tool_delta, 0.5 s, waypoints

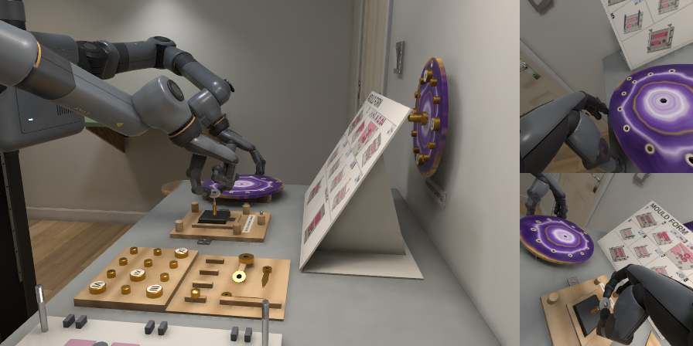R -88 256 826, 0 100 -1, 91 0 40, 8, tips 17 28 108, 25 60 109, 6 45 63, -14 43 56. L -50 302 1158, 1 99 -12, -99 -1 -15, 82, tips 17 3 123, 28 -96 125, 6 -96 125, -17 -96 121. Base. Camera 313, 0 25 97, 100 0 0

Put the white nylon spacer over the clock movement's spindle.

R502500513500500500492t501504498i500496498m500500500r500500500 L500500500500500500499t500500501i500500500m500500500r500500500 B500500500
